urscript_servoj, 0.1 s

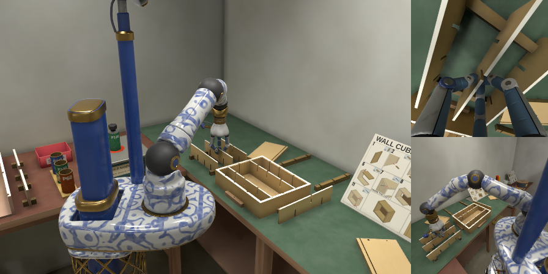R joints -56 58 27 68 -26 60 53, 255 556 59, 0 0 -100, 85 53 0, 1, tips 0 -11 145, 5 5 143, -5 5 143. Torso joints 537. Base. Camera 216 -1082 838, -2 92 -40, 100 1 -1
servoj([-0.9846, 1.0201, 0.4665, 1.1792, -0.4596, 1.0404, 0.9242])
rq_move(254)
set_thumb([0.000, -0.011, 0.145])
set_index([0.005, 0.005, 0.143])
set_middle([-0.005, 0.005, 0.143])
set_torso([0.537])
set_base([0.000, 0.000, 0.0000])

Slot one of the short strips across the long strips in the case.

servoj([-0.9680, 0.9931, 0.5021, 1.1749, -0.4748, 1.0817, 0.9321])
rq_move(227)
set_thumb([0.000, 0.011, 0.132])
set_index([-0.015, -0.009, 0.127])
set_middle([0.017, -0.009, 0.125])
